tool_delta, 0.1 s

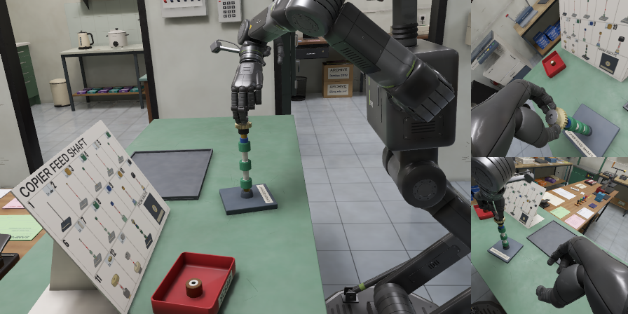R 104 203 1389, 14 91 -40, -95 0 -32, 26, tips 15 18 124, 15 75 125, 6 44 74, -10 40 66, -21 39 59. L 3 294 1075, 0 100 0, 24 0 97, 25, tips 15 -26 124, 23 -67 125, 6 -67 126, -10 -40 66, -21 -39 60. Base. Camera 540, -2 35 94, 100 6 0

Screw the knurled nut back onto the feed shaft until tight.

R500500500500500500501t500500500i500500500m500500500r500500500l500500500 L500501500500500500498t500498500i500499500m500499500r500500500l500500500 B500500500
